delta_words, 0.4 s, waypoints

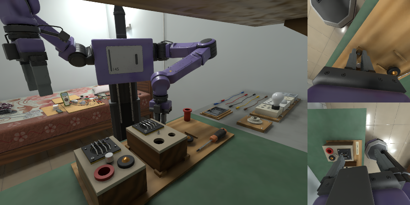R -315 87 414, 0 100 0, -75 0 66, 94. L 22 341 673, -1 100 0, 92 1 -40, 18. Camera 1184, -1 32 95, 100 4 0

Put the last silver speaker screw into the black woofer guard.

R right 0 L up 9 close 18
